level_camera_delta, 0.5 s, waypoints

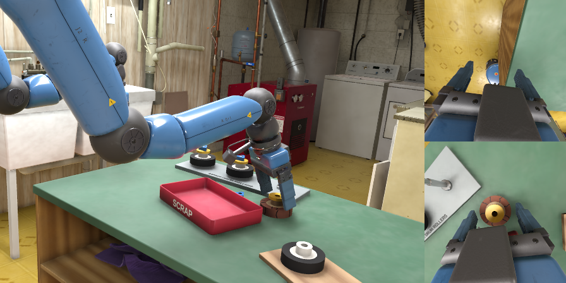R 177 343 898, 31 94 14, 41 0 -91, 88. L -278 298 1215, 0 100 0, 72 0 -69, 94. Base. Camera 385, 2 25 97, 100 -8 0

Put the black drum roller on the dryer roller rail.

R498467414500500500506 L500500500 B500500500
